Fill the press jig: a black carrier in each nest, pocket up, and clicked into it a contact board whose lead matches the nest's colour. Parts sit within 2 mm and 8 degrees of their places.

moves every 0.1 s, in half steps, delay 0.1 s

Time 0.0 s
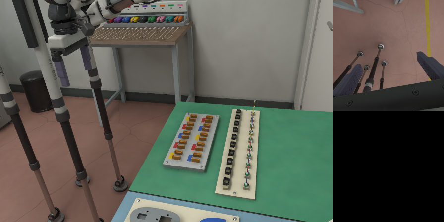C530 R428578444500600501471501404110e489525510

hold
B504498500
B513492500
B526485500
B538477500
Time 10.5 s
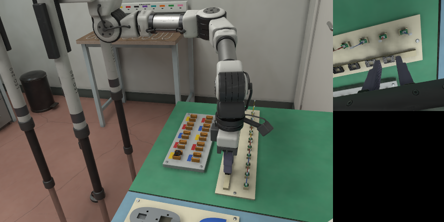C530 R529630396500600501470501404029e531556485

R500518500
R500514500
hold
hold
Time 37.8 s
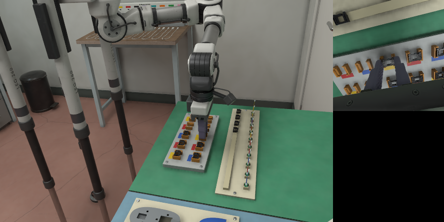C530 R517631436500600501470500404023e534553522

hold
hold
R500494500
R500482500
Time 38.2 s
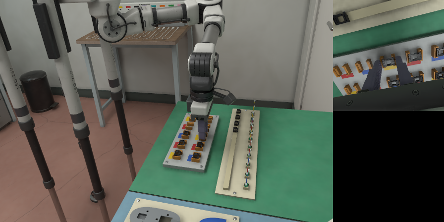C530 R517631436500600501470500404029e534553522

R519478505
R551482513
R580494520
R592506522
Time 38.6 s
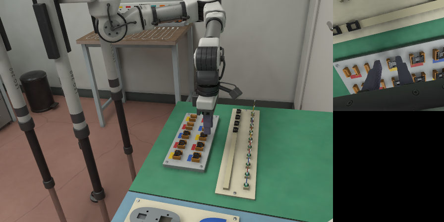C530 R523627438500600500470500404029e534551525

R590512521
R577510519
R559508515
R540506510
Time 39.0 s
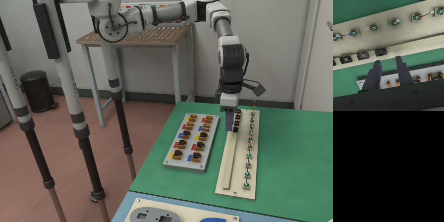C530 R540629442499600501470500404029e533552530

R521504504
hold
hold
R500500500
hold
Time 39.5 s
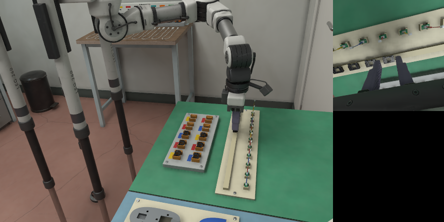C530 R544630443500600501470500404029e533552531

R500504500
R500512500
R500516500
R500514500
R499510498
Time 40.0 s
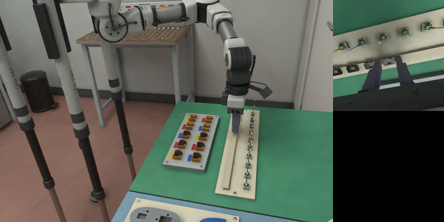C530 R544632443500600501470500404029e533553531

hold
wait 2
R500498500500500500490
hold
hold
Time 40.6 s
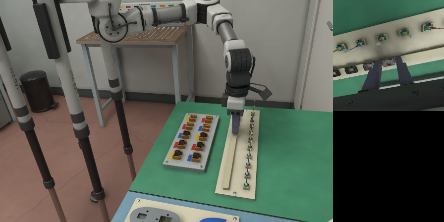C530 R544633443500600501470500404029e533554530

hold
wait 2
R500494500
R498484501e499500503
R482474505
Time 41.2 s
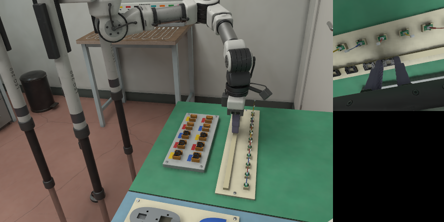C530 R544633443500600501470500404023e533554530

R453474515
R428480522
R409490526
R403496527
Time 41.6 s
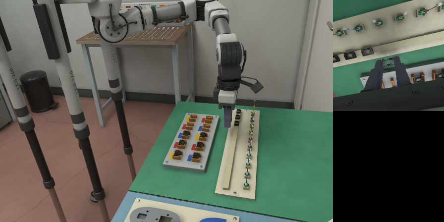C530 R536628445500600500470500404023e532551534

R401498528
R412500526
R428504522
R447506516
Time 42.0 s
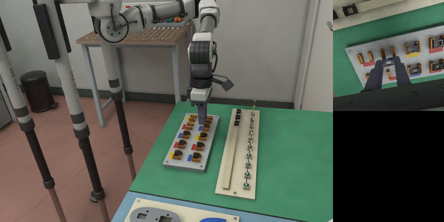C530 R516627450500600500470500404023e531549537

R462506510
R478504505
hold
hold
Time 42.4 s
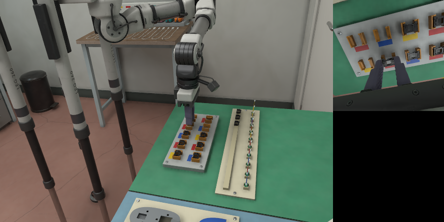C530 R508628452500600500471500404023e531549538

hold
R500506500
R500512500
R499516498
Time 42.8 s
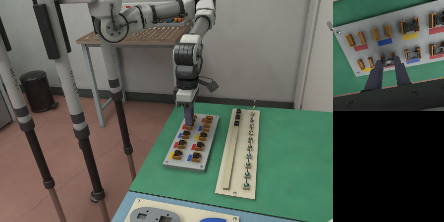C530 R508629452500600500470500404023e531550538

R499512498
R500508500
hold
hold
R500502500502500499510
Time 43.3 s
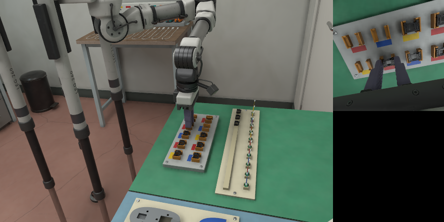C530 R508631452500600500470500404023e531551537

R500502500502500499506
hold
hold
hold
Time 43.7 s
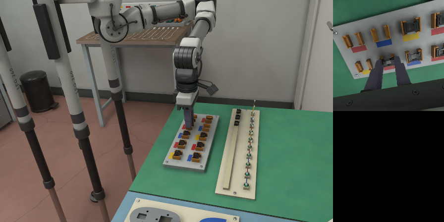C530 R508631452500600501471501404023e531551536

hold
R502494499
R503482501
R521476500
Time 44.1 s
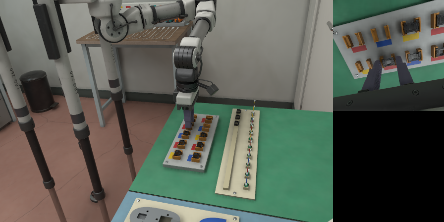C530 R508630452500600501470501404029e531551536

R550480499
R581492498e495502524
R600502499
R606510498
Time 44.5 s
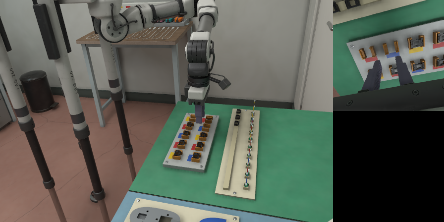C530 R519627452500600501470501404029e530549539

R605510499
R595510497
R580508499
R561506498
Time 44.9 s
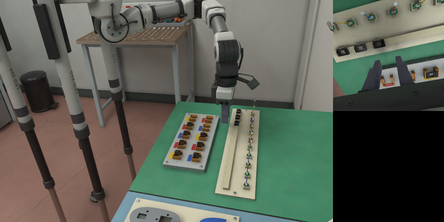C530 R539629453499600501470501404029e530551540

R541504500
R522502499
R509500500
hold
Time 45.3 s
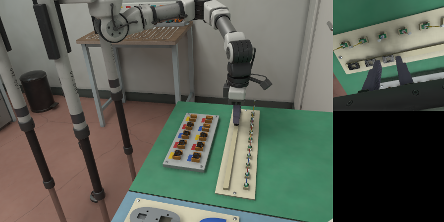C530 R547630453500600501470501404029e531552539

hold
hold
R500508500
R500516500
R500518500
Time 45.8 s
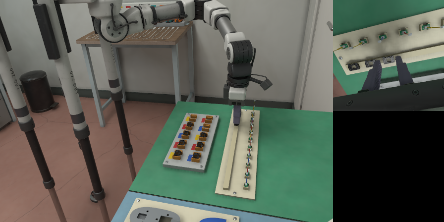C530 R547631453500600501470501404029e531552539

R500514500
hold
hold
hold
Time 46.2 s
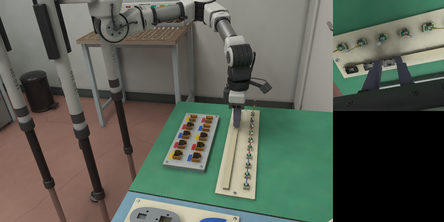C530 R547633453500600501470501404029e531553539

R500500500500500500490
hold
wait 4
R497494499
R497482499
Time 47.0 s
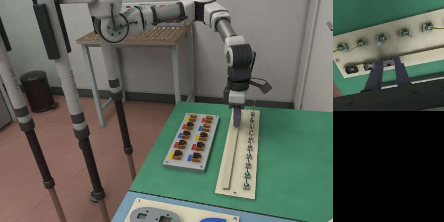C530 R547633453500600501470501404023e531553539

R483474498
R455474493
R428480490
R411488488
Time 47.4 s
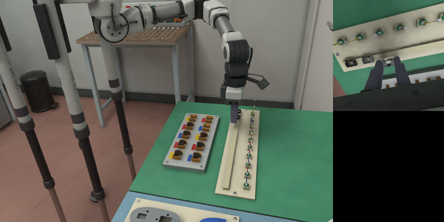C530 R543629452500600501471501404023e530551539

R413496487
R425502489
R443506493
R461506496
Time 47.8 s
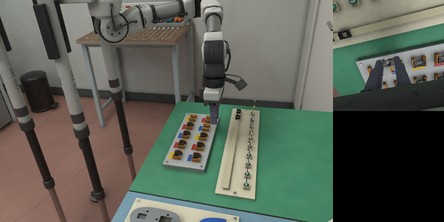C530 R526627449500600501470501404023e531549537

R477504497e502510499
hold
hold
hold
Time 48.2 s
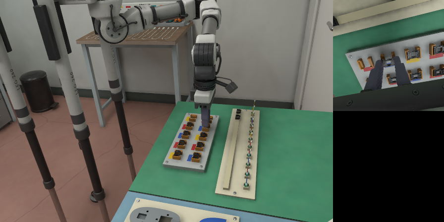C530 R521628448500600501471501404023e531550536

hold
R502506499
R502512499
R500516500
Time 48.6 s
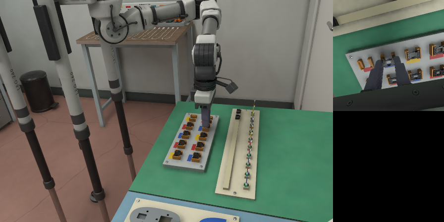C530 R521629448500600501471501404023e531550536

R500514500
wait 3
R500502500500500500510
R500502500500500500506
hold
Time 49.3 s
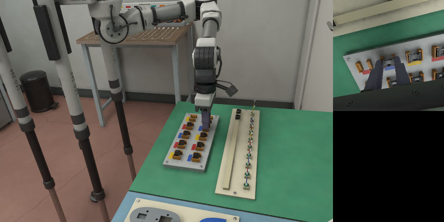C530 R521631448500600501470501404023e532552535

hold
hold
hold
R503492501
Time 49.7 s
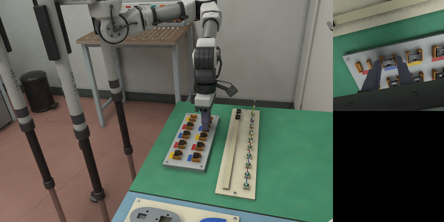C530 R521631448500600501470501404031e532552535

R503478501
R524472510
R553480525
R583498538
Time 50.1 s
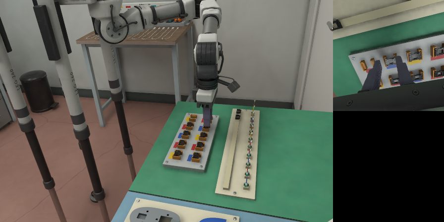C530 R524627449500600501470501405029e531550536

R598508544
R595512543
R583510538
R562508529
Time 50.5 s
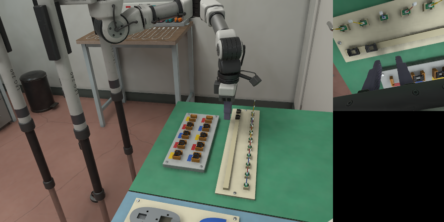C530 R542629458500600501470501404029e528550544

R540506519
R522504511
R509502504
hold
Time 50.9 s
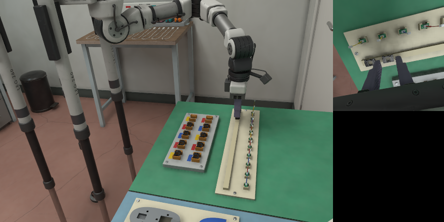C530 R550630462500600501470501404029e527551547

hold
R500508500
R500514500
R500518500
R502512499
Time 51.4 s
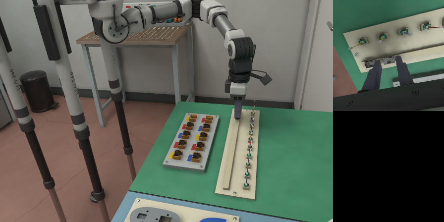C530 R550631462500600501470501404029e527552547

R502506499
R500502500
hold
R500500500500500500490
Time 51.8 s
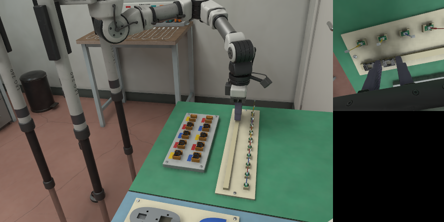C530 R550633462500600501470501404029e528553547

hold
hold
hold
hold
hold
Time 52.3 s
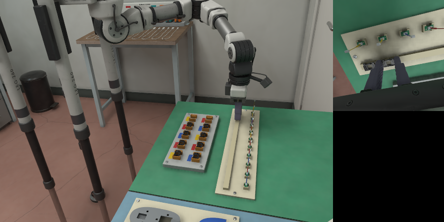C530 R550633462500600501470501404023e528553547

R498494501
R497482499
R480474502
R450474505
R420480508
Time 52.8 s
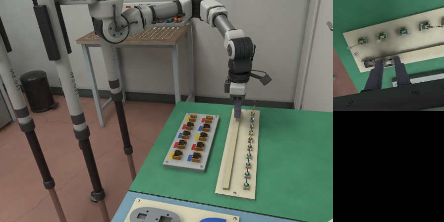C530 R549630462500600501470501404023e527551547

R402488509
R397494509
R397498509e495502512
R406502509e498504508
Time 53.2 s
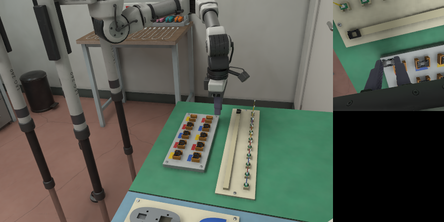C530 R531627463500600501471501404023e525547551

R422506507
R441508505
R461506504
R477504504
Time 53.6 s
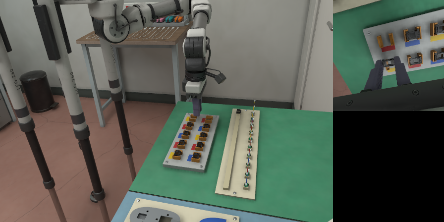C530 R514628464500600501471501404023e525548551

hold
hold
hold
R502506499
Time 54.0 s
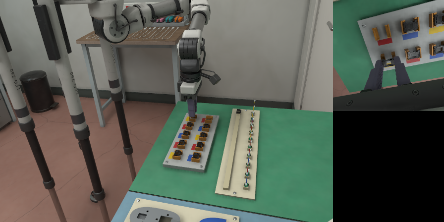C530 R511628465500600501471501404023e525548551

R501512497
R501514497
R500512500
hold
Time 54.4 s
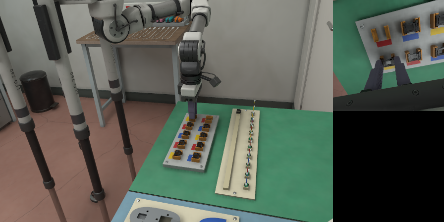C530 R512630464500600501470501404023e525549551

hold
hold
R500502500500500500510
R500502500500500500506
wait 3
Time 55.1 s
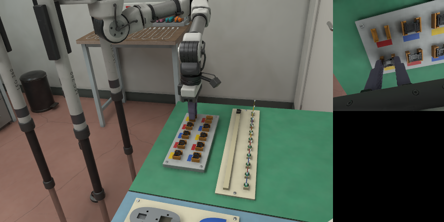C530 R511631465500600501471501404024e525550551

hold
R502498499
R502488499
R510476501
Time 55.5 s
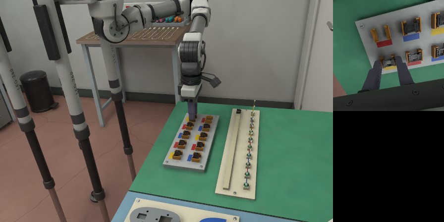C530 R512630465500600501471501404029e525549551

R538478506
R572486510
R597500514
R607506516
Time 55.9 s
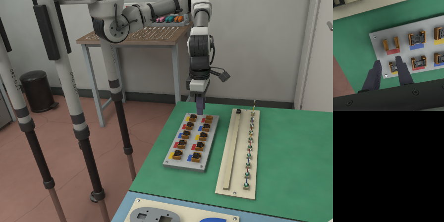C530 R521627466500600501471501404029e524547553

R610510516
R607510516
R592508513
R575506511
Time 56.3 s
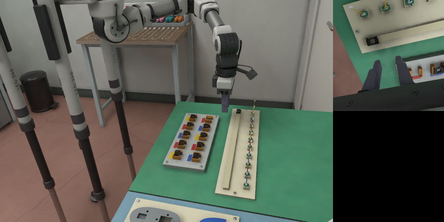C530 R543629470499600501471501404029e523548555

R552504507
R535504506
hold
R504500500
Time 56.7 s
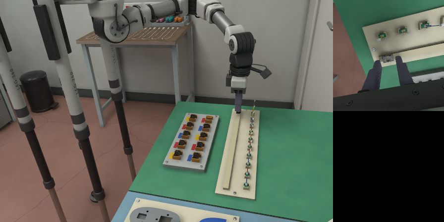C530 R553630472499600501470501404029e524550554

hold
hold
R500508500
R500516500
R500518500
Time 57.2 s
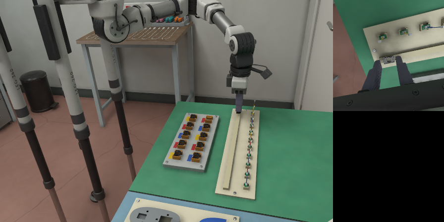C530 R553631472500600501470501404029e524550554

R500512500
R500506500
hold
hold
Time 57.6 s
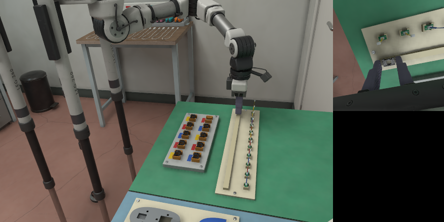C530 R553633472500600501470501404029e524551554

R500502500500500500490
hold
R500500500
hold
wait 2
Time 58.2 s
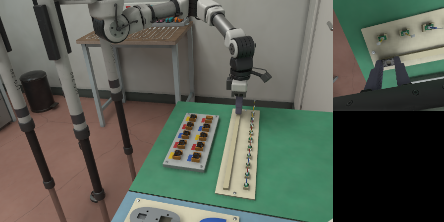C530 R553633472500600501470501404023e524551554

R499494498
R497480499
R479472491e497490504
R448474481e500492500
R420482471
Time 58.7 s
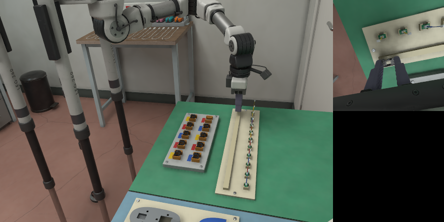C530 R552630471500600501471501404023e524550554

R405488466
R408496467
R419502470
R440506479
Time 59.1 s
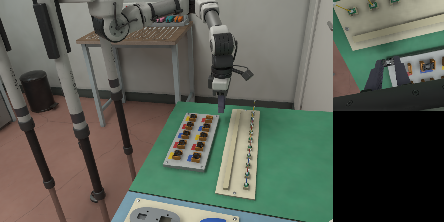C530 R534627464500600501470501404023e525548552

R457506485
R477504492
hold
hold
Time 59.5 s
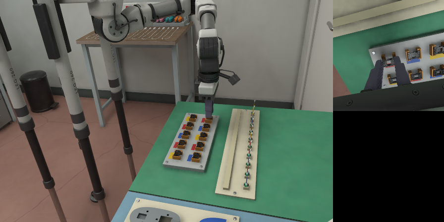C530 R525628461500600501471501404023e527548548

hold
R500508500
R500514500
R500516500
R500512500
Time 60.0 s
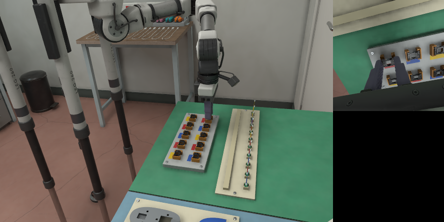C530 R525629461500600501470501404023e527549548

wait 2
R500502500
hold
R500502500500500500510
R500502500500500500506
hold
